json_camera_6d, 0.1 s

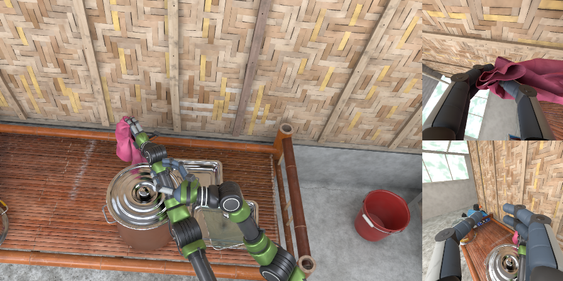R -159 90 1179, -77 -56 29, 62 -60 51, 35, tips 0 -27 146, 12 26 147, -12 26 146. L -366 -86 1688, -55 -79 27, -19 44 88, 0, tips 0 6 144, 12 -6 147, -12 -8 148. Camera 1783, 7 -59 -80
{"right": {"position": [-0.159, 0.090, 1.179], "rotation": [0.107, -0.575, -0.811, 0.623, -0.597, 0.506], "gripper": 0.035, "thumb": [0.000, -0.027, 0.146], "index": [0.012, 0.026, 0.147], "middle": [-0.012, 0.026, 0.146]}, "left": {"position": [-0.366, -0.086, 1.688], "rotation": [0.812, -0.431, 0.393, -0.192, 0.438, 0.878], "gripper": 0.000, "thumb": [0.000, 0.006, 0.144], "index": [0.012, -0.006, 0.147], "middle": [-0.012, -0.008, 0.148]}}

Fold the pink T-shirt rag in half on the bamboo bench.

{"right": {"position": [-0.159, 0.090, 1.179], "rotation": [0.107, -0.575, -0.811, 0.623, -0.597, 0.506], "gripper": 0.035, "thumb": [0.000, -0.026, 0.146], "index": [0.012, 0.027, 0.147], "middle": [-0.012, 0.026, 0.147]}, "left": {"position": [-0.378, -0.073, 1.697], "rotation": [0.807, -0.437, 0.398, -0.172, 0.470, 0.866], "gripper": 0.000, "thumb": [0.000, -0.022, 0.126], "index": [0.012, 0.018, 0.134], "middle": [-0.012, 0.020, 0.133]}}
